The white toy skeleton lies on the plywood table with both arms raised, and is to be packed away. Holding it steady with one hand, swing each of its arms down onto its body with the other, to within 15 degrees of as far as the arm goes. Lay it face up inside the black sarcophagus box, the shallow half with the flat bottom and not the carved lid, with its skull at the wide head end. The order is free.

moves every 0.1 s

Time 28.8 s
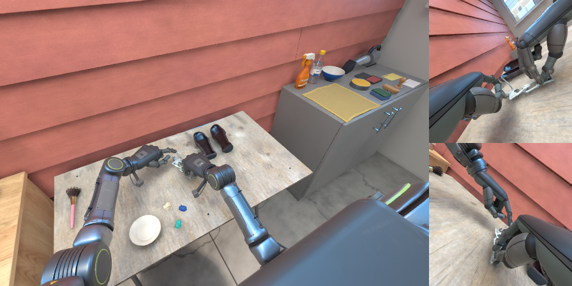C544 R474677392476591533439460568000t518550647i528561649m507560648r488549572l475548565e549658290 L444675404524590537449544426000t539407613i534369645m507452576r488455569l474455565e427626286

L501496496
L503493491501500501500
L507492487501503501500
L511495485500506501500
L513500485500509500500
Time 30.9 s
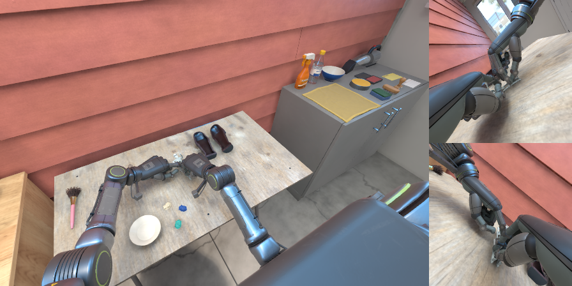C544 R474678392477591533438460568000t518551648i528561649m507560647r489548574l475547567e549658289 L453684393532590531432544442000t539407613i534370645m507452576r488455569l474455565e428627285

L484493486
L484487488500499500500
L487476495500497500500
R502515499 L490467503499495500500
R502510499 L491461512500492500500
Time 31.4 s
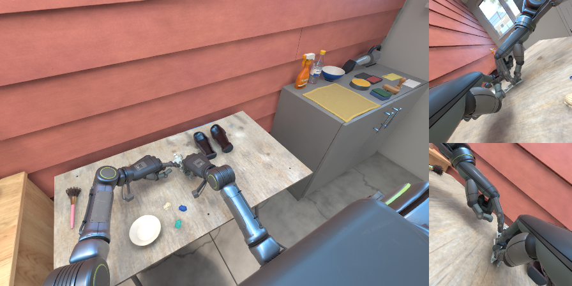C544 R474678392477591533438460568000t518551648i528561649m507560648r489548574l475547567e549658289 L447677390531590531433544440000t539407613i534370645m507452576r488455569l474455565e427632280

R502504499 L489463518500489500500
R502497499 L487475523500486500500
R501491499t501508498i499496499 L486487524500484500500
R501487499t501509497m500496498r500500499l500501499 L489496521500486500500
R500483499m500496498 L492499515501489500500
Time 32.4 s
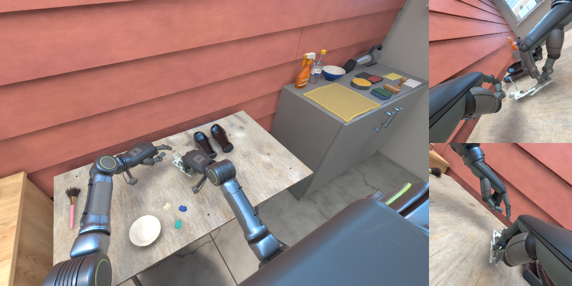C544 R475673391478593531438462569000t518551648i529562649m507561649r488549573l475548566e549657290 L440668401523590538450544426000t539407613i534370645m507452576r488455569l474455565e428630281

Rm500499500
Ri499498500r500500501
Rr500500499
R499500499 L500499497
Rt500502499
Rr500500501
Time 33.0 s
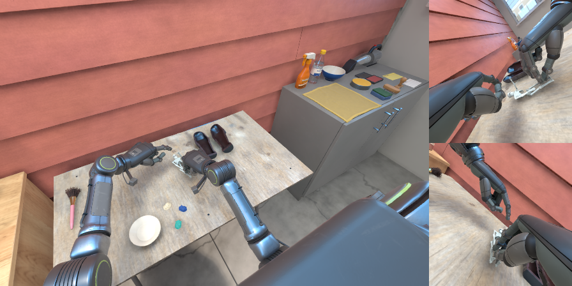C544 R475673391478593531438462569000t518551648i528562650m507561649r488549573l475548566e549657290 L440668400522590538450544426000t539407613i534370645m507452576r488455569l474455565e428630280

Rl500499501
Rt500503499
hold
Rr500500499l500500499
Rl500501499
hold
hold
hold
hold
hold
hold
hold
hold
hold
hold
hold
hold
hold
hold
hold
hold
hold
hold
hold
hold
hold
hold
Rt501503499
hold
hold
hold
Rt500504499
hold
hold
Rt500503499
hold
hold
Rr500500501l501500501
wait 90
Lt500501501
Lt499516517i496501501m500500502r500500501
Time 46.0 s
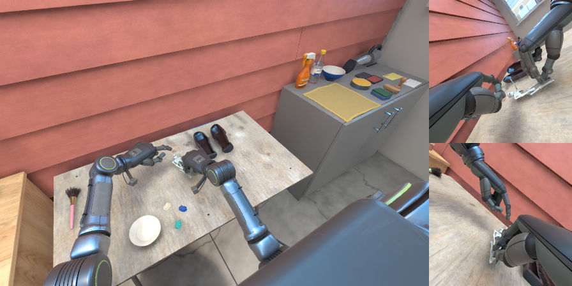C544 R475673391478593531438462569000t518550648i528561650m507561649r489549574l475548567e549657290 L440668400522590538450544426000t539407613i534370645m507452576r488455569l474455565e428630280

Lt493547534i491504503m500499506r500500502l501500501
Lt486575535i487506503m501499507r500500504l501500502
Lt484585518i490507503m501497509r500498507l501499503
Lt486558503i493503501m501497507
Lt491532496m500497505
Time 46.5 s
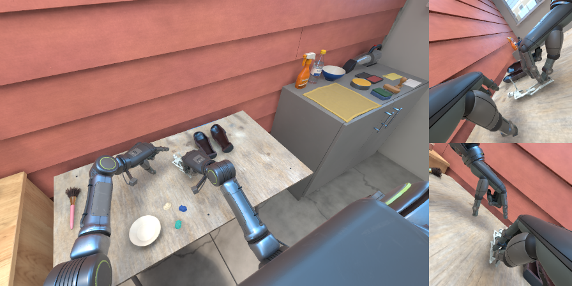C544 R475673391478593531438462569000t518550648i528561650m507561649r489549574l475548567e549657290 L440668400522590538450544426069t523499650i520376648m508450586r488454576l474455568e428630280

Lt495514497i498500500r500499502l501500502
Lt498507498l501499502
R500499499 L500497499t499499500i499503501l500499502
R501500500 L502494499t500493501i500507501l500499501
R501501501500500501500 L504490500500501500500t500490500i500510501
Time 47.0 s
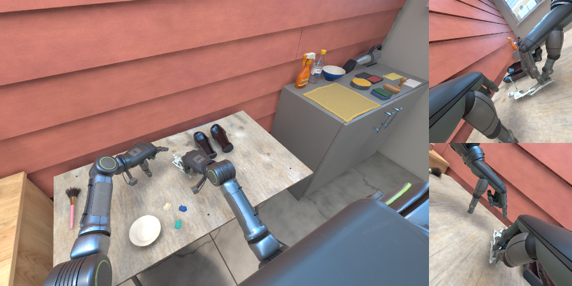C544 R475673391478593531438462569000t518550648i528561650m507561649r489549574l475548567e549657290 L440667400522590538450544426077t518509648i518380649m507448589r488453578l474454571e428630280

R501501501 L506485500500502500500t500490500i500510500
R501501501499499501500 L508482501500503499500t500490500i500509500
R501501500 L509479501500504499500t500490500i500510500
R501501500 L511478502500505498500t500489500i500510500
R501501500 L513479502500505498500t500489500i500511500
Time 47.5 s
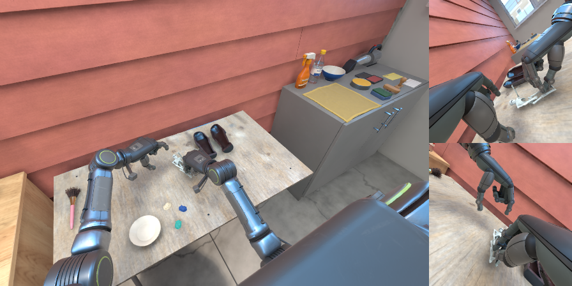C544 R475674392477593530438462569000t518550648i528561650m507561649r489549574l475548567e550657292 L444661401525590537447544428052t518492648i518397649m507448589r488453578l475454571e429629282

R500501500 L515482503500506498500t500489500i500511500
R500501499 L516487503500506498500t500490500i500511500
R500501499 L517491503501507498500t500490500i500511500
R500501499 L518493503501507498500t500491500i500511500
R500501499 L519495503500507498500t500491500i500511500
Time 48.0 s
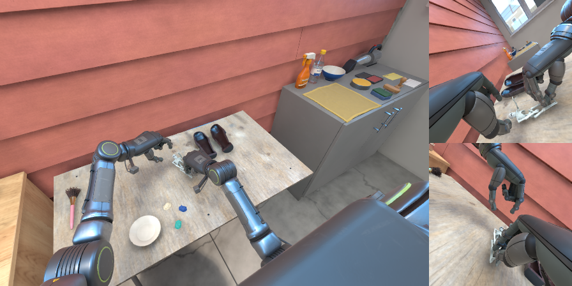C544 R475675392477593530438462569000t518550648i528561650m507561649r489549574l475548567e551657292 L451656403530589535442546433028t518477648i518414649m507448589r488453578l475454571e429625286

L519495504500507498500t500490500i500505500
R500500499 L518495504500507498500t500497500i500505500
R500501499 L517496503501507498500t500497500
L515496502501506498500
R499501499 L512497501500504499500t501490498i501509498m500500498r500499499l500500499
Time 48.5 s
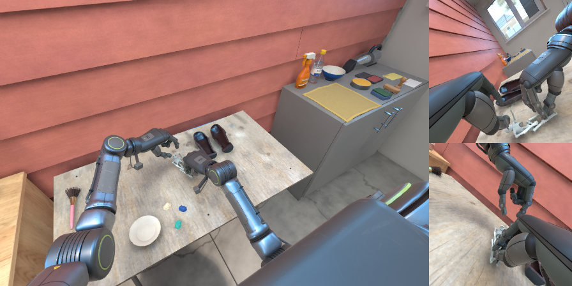C544 R476676392477593530438462569000t518550648i528561650m507561649r489549574l475548567e551657291 L458654405536588531437548439016t518469648i518421649m507448588r488453578l475454571e430619291

L508497501500503499500t500498500i500501500m500501500r500500501l501500500
Rt501508497i499496498m499497498 Li499498500m500500501r500500501
R500499499t502517493i498492496m499493496r499500499l500500499 Lt499503501i499496501m500500501l500500501
Rt503526489i497488495m499489494r499501497l500500497 L500498498
Rt503526489i497488495m499488494
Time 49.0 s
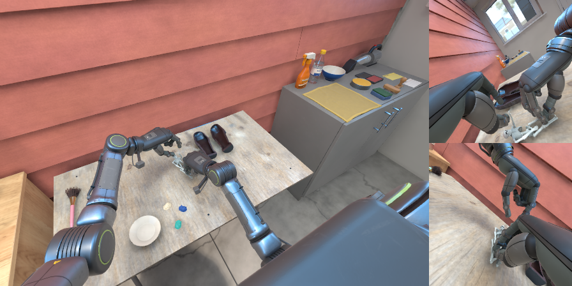C544 R475676392477593530438462569000t518553647i528561649m507560648r488549573l474548566e551657291 L461654405538588530435548441013t518466648i518422649m507448589r488452579l474454571e430617293

Rr500501497l501501497
Rt503523490m500489494r500501497l501501497
Rt502515494i497491497m501495497r500501497l500501497
R500500499t500506497i498495498m501499499r500501497
R500502498t499498500i499499499m500503501r500501497l500501498
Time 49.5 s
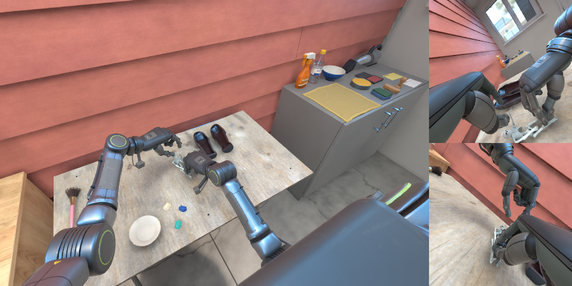C544 R475676392477593530438462569000t519555647i530562650m506558648r488550568l474549561e551657291 L461654405538588530435548441014t518467648i518422649m508448589r488452579l474454571e430617293

R500505498t498497500i499499499m500503501r500500501l501500501
R499507498t499499500m500502501r500499503l501499503
R499508499r500499504l501499504
R500510499t499500499
R500511499r500500502
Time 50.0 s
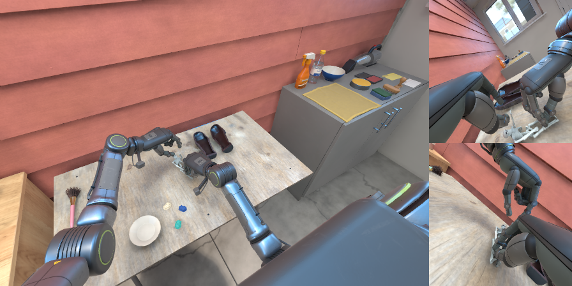C544 R475677393476592531438461568000t519553647i529563649m506559648r488550571l475548564e551657291 L461654405538588530435548441014t518467648i518422649m508448589r488452579l474454571e430617294

R500512499
hold
Ri500499500l500499501
Rt499500500
hold
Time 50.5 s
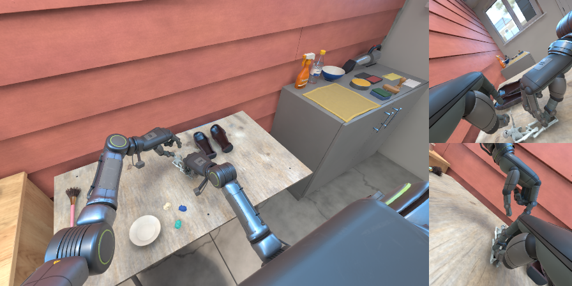C544 R475677393475592531438460568000t519552646i529562649m506559647r488550572l474548565e551657291 L460654406538588530435548441014t518467648i518422649m508448589r488452579l474454571e430617294

Rm500503502
R501513499 L501505500
R501514499t500500499 L503513501500498500500
Rm499503502 L504519503
L505520504500498500500
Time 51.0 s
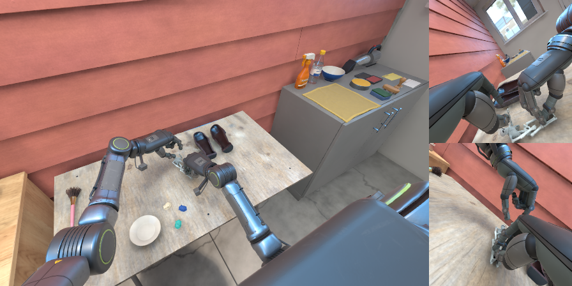C544 R475677393475592531438460568000t519551646i529562649m506559647r488550572l474547565e551657292 L461658406537588531436548440014t518467648i518422649m508448589r488452579l474454571e430617294

R501515499 L505517505
Rm500503502 L506515504
L504511503
hold
Rt500501500 L500502501
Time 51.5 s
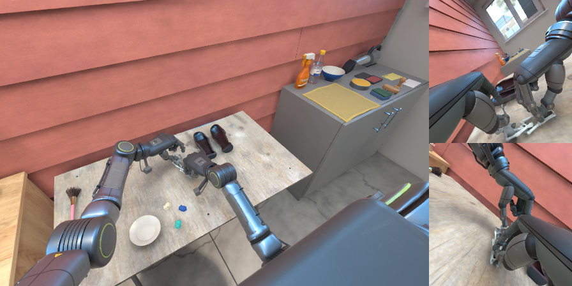C544 R475677393475592531438460568000t519551645i529562649m505559647r488550572l474547565e551657292 L463663408537588531437548440014t518467648i518422649m508448589r488452579l474454571e431614297

hold
L500500500
Rm500502502 Lt500498500i500501500
Lt500495500i500505500
Lt500494500i500506500
Lt500494500i500506500
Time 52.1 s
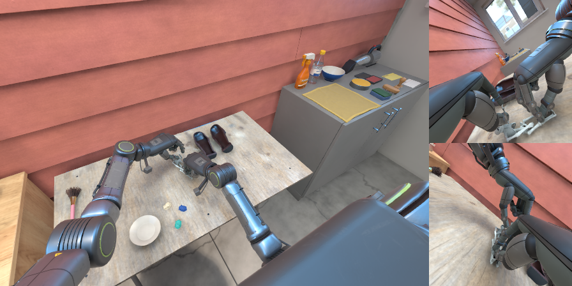C544 R475677393475592531438460568000t519551646i529562649m505559647r488550572l474547565e551657292 L463663408537588531437548440006t518462648i518427650m508448588r488452579l474454571e431614297

Lt500495500i501506500
Lt500495500i501506500
Lt500495500i501506500
Lt500497500i501506500
Li501505500
